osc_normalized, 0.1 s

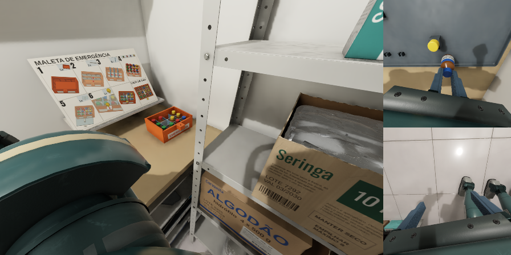R -104 -300 478, -1 0 -100, -31 95 0, 110. L -99 728 911, 28 -4 -96, 16 99 0, 20. Base. Head 46 35. Camera 91 63 1315, 57 58 -58, 72 -70 0

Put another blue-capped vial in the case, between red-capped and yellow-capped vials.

[0.000, 0.000, 0.000, 0.000, 0.000, 0.000, -1.00, 0.003, 0.004, 0.007, 0.000, 0.000, 0.000, 1.00, 0.000, 0.000, 0.000, 0.000, 0.000]
